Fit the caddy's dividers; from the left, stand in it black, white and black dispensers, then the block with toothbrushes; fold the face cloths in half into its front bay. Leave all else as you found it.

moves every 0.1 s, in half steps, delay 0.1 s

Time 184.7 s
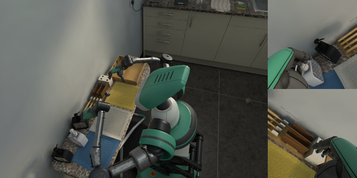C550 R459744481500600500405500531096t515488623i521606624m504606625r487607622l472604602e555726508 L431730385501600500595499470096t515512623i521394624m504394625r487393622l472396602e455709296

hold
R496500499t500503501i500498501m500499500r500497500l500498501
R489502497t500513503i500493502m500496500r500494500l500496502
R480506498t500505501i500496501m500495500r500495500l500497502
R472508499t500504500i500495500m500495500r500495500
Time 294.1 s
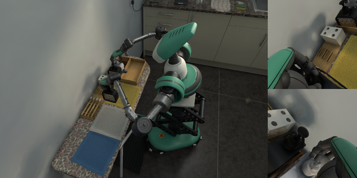C550 R454756546493600505400493494049t514515624i521579625m504579626r488579622l472581609e553715592 L451733448500600500569500427020t516471624i522441625m503430625r488437622l473438609e505714360

R502464499
R502456499m500500499r500501500l500501500
R500450500
R503448501i500501500m500501500
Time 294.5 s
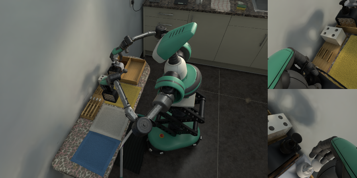C550 R454747546493600504400493494049t515515624i521579626m504578625r488580621l472582609e553712592 L451733448500600500569500427020t516471624i522441625m503430625r488437622l473438609e505714360

R506448504
R509452508t500499500m500501500r500501500l500501500
R515458512m500501500
R518464517i500501500
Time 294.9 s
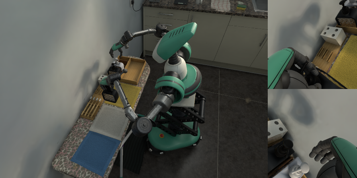C550 R456738547493600504400493494050t515514624i521580626m504579625r488580621l472582609e553710592 L451733448500600500569500427020t516471624i522441625m503430625r488437622l473438609e505714360

R518472515
R512480511
hold
R503498501
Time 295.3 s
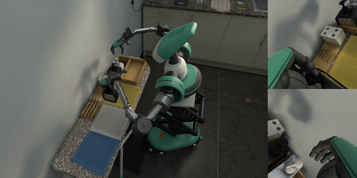C550 R459733550493600504400493494051t514514624i521580626m504580625r488580621l472583609e556708593 L451733448500600500569500427020t516471624i522441625m503430625r488437622l473438609e505714360

hold
hold
R511498513500502500500t501498500i500501500m500502500r500502500l501502500 L506498513
R522496529500504500500t501497500i500502500m500503500r500503500l501503500 L513498527r501506498
R536494545499508498500t500496500i500504500m500504500r500504500l500504500 L519498544
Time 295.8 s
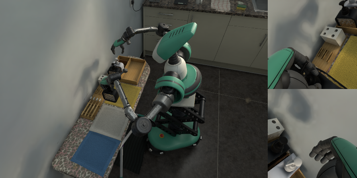C550 R460733551493600505400493495053t515513624i521581626m504581625r488581621l472584609e557708593 L451733449500600500569500427020t516471624i522441625m503430625r488437622l473438609e504714361

R546494556497510499500t500498500i500502500m500502500r500502500l500502500e560494516 L524498553
R553492565497510499500t500495500i500505500m500505500r500505500l500503500e568498515 L527498563498498501500
R555492570497510499500t500498500i500502500m500502500r500502500l500501500 L530498566
R557494572499512496500t500493500i500506500m500506500r500506500l501503499 L531498570
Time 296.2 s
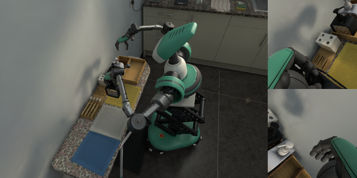C550 R470732563494600504400494502062t515509624i521585626m504586625r488586622l472588609e569708596 L456733461500600499569499428020t516471624i522441625m503431625r488437622l473438609e497714366

R557492572499512496500t500498500i500502500m500502500r500502500l500502499 L529500568501500502500
R557490570499512496500t500493500i500507500m500507500r500507500l500506498 L529500568
R557492572497512497500t500498500i500502500m500502500r500502500l500503499 L529500568
R555492572497512499500t500493500i500507500m500507500r500507500l500506498 L529498568e463490561
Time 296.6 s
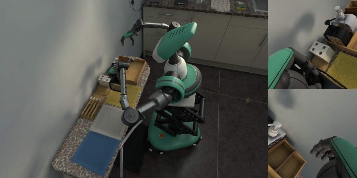C550 R482730578496600503401496510073t515503624i521591626m504591625r487591622l472592608e583710598 L462733475499600499569500428020t516471624i522441625m503431625r488437622l473438609e488714377

R555492572499512498500t500497500i500502500m500502500r500502500l500502499 L529498568501498502500e466486564
R557492572499512496500t500492500i500507500m500507500r500507500l500506497 L531498568e469488565
R557492572499512496500t500497500i500502500m500502500r500502500l500502499 L531498568e472490568
R557492572499510496500t500493500i500507500m500507500r500507500l500505498 L529498568500500500500e475490571
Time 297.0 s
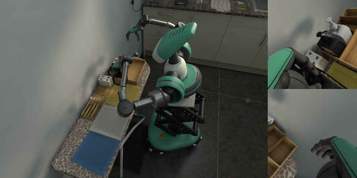C550 R495729595498600502402498520087t515496624i521598626m504597625r487598622l473598605e599711596 L469733492499600499570500429020t516471624i522441625m503431625r488437622l473438609e480712394

R557490570499510498500t500497500i500503500m500503500r500503500l500501500 L529498568e480488572
R554492567497512499500t500494499i500506499m500507500r500507500l500505497 L529500568
R548494562497510499500t500498500i500502500m500503500r500503500l500503499 L529500568499498503500
R540496550499508498500t500496499i500504499m500505500r500505500l499505497 L525498570
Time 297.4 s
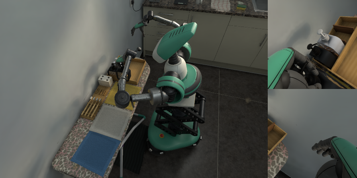C550 R506727607499600500404499527096t515491624i521603625m504603626r487603622l473600604e606712594 L474733504499600498570500429020t516471624i522441625m503431625r488437622l473438609e476710405

R529496537499506498500 L523500570
R515496518 L521500569t499473490
L521500571
R500498500l501499501 L519500572e507484565
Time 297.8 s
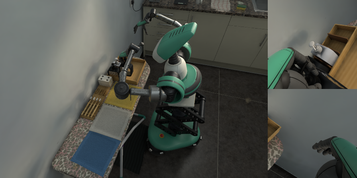C550 R511727614500600500405500530096t515488623i521605625m503606626r487607622l471605602e609712592 L479733519498600498571500430020t516471624i522441625m503431625r488437622l473438609e475708421

L519500572
Rl500499500 L521498571
L521500571
L519500570
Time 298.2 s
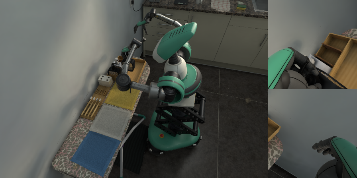C550 R511727614500600500405500530096t515488623i521605625m503606626r487607622l472603603e609712592 L483733534498600498571500430020t516471624i522441625m503431625r488437622l473438609e478705436

Rl500499501 L519500570e523492562
L521500569e528474558
Rl501499501 L516500568e532460553
Rl500501499 L496498558e530458541
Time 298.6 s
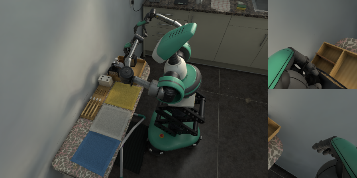C550 R510727614500600500405500530096t515488623i521605625m503606626r487607622l472603603e609713593 L487734549498600497571499429020t516471624i522441625m503431625r488437622l473438609e483703450

Rl500502499 L473500545502500499500e523466526
L450500533e516478518
L435500528e512494517
L428502524e509504516
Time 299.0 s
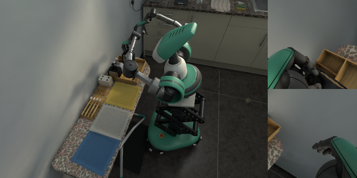C550 R511727614500600500405500530096t515488623i521605625m503606626r487607622l472605602e609712593 L481734558499600498571499430020t516471624i522441625m503431625r488437622l473438609e488696457

L430504523
R502500499 L435510521
L445518518
L456520513
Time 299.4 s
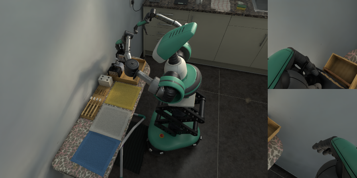C550 R511727614500600500405500530096t515488623i521605625m503606626r487607622l472605602e609712592 L467736563499600498571499429020t516471624i522441625m503431625r488437622l473438609e491698461

L467518509
L482510504
hold
L499498498
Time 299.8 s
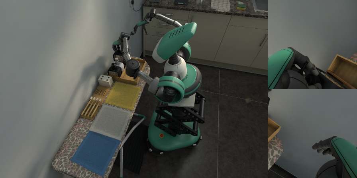C550 R511727614500600500405500530096t515488623i521605625m503606626r487607622l472605602e609712592 L461739565499600498571500429020t516471624i522441625m503431625r488437622l473438609e492701464

hold
hold
L500504500
L500510500
L502520499
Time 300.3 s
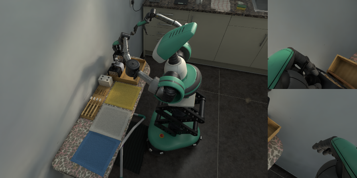C550 R511727614500600500405500530096t515488623i521605625m503606626r487607622l472605602e609712592 L461740565498600498571500429020t516471624i522441625m503431625r488437622l473438609e492701464

L501524497
L501528497
L502528499
L502530499
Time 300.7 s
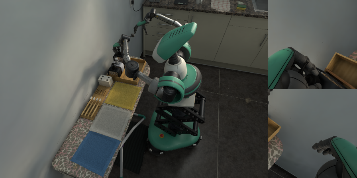C550 R511727614500600500405500530096t515488623i521605625m503606626r487607622l472605602e609712592 L461745565498600498571500430020t516471624i522441625m503431625r488437622l473438609e491703464

L500530500
L500530500
L502526499e497506499
L502520499t498473490m501512495e498502494
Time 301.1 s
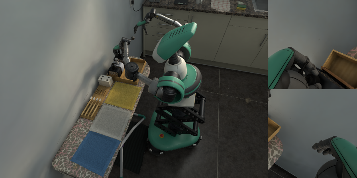C550 R511727614500600500405500530096t515488623i521605625m503606626r487607622l472605602e609712592 L461751565498600498571500429020t516471624i522441625m503431625r488437622l473438609e490707463

L499514498
L499510498
L500510500
L500508500
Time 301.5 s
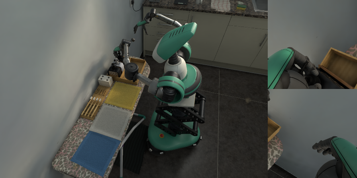C550 R511727614500600500405500530096t515488623i521605625m503606626r487607622l472605602e609712592 L461755565498600498571500429020t515471624i522441625m504431624r488437622l473438609e490708463

L502508499
hold
hold
hold
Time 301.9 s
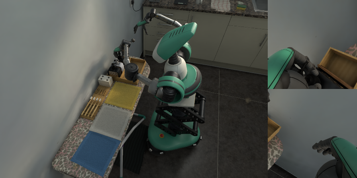C550 R511727614500600500405500530096t515488623i521605625m503606626r487607622l472605602e609712592 L461756565498600498571500429020t515471624i522441625m504431624r488437622l473438609e490708463

L499502498
Lt499479493i499508497m501509497r501504498
L499500498t499493498i500503499m500503499r500502500
Lt500501500i500499500m500499500r500499500l500499500
Lt500501500i500499500r500499500l500498500
Lt500501500i500498500m500498500r500498500l500497500
Lt500502500i500498500m500498500r500497500l500497500
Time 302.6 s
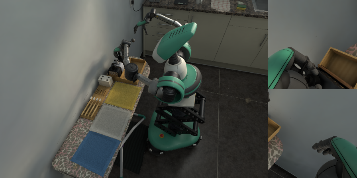C550 R511727614500600500405500530096t515488623i521605625m503606626r487607622l472605602e609712592 L461756565498600498571500429025t516473624i522439625m504429625r488436622l473437609e490708463

Lt500506500i500493500m500494500r500494500l500493500
Lt499511500i500483500m500488501r500490500l500487500
Lt500510500i499480499r500486499l500487500
Li499489500m500494501r500491500l500490500
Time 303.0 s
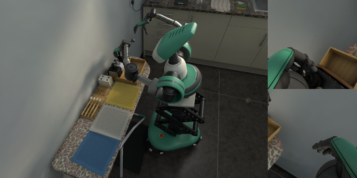C550 R511727614500600500405500530096t515488623i521605625m503606626r487607622l472605602e609712592 L461756565498600498571500429042t515481624i522427626m504420625r488427622l473426609e490708463

Li499498500m500501500r500496500
Lt500501500m500503500
Li500502500m500504500
Lm500504500
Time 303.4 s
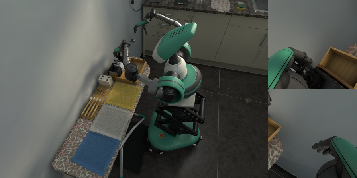C550 R511727614500600500405500530096t515488623i521605625m503606626r487607622l472605602e609712592 L461756565498600498571500429050t515485624i521421625m504418626r488421622l473419609e490708463

hold
hold
L502484499m500500499l500499500
L502466499t500501500i500499500m500499500r500499500l500498500
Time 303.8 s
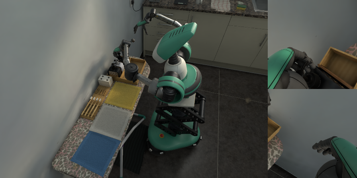C550 R511727614500600500405500530096t515488623i521605625m503606626r487607622l472605602e609712592 L461755565498600498571500430049t515485624i521422625m504422625r488421622l473419609e490708463

L500448500
L502436499t500502500i500498500m500498500r500498500l500498500
L504430492
L509430482t500502500i500498500m500497500r500498500l500498500e498462486
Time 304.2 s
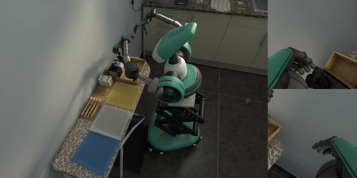C550 R511727614500600500405500530096t515488623i521605625m503606626r487607622l472605602e609712592 L462743564498600498571500429052t515487624i521420625m504420625r488419622l473417609e491703463

L516436465t500502500i500498500r500498500
L522444451t500502500i500498500
L518464435500498500500l500499500
L511480425499496498500
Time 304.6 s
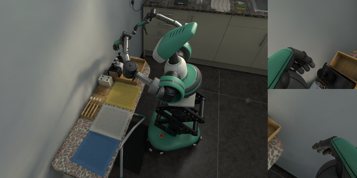C550 R511727614500600500405500530096t515488623i521605625m503606626r487607622l472605602e609712592 L465732557498600499571501430056t515488624i521418625m504418625r488418622l472415609e488697457

L505490420499494498500e469488426
L503494419499492498500r500499500e475486424
L502496417499492498500
L502496417499492498500
